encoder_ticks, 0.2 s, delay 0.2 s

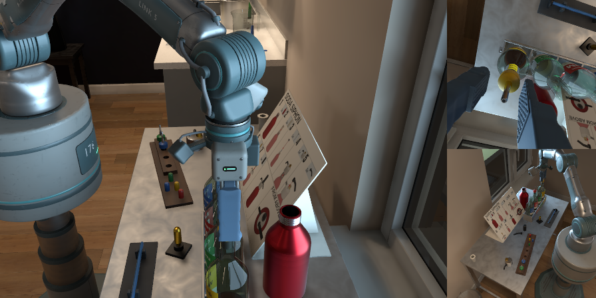R joints 41 53 61 0 66 -45, 566 -467 295, -1 0 -100, -7 100 1, 42. Torso joints 306. Base. Camera 582 -978 707, -4 87 -50, 100 3 -1
2515,2655,2738,2046,2802,1534,42,306,0,0,2048

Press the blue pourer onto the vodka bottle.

2504,2561,2749,2047,2885,1539,45,306,0,0,2048
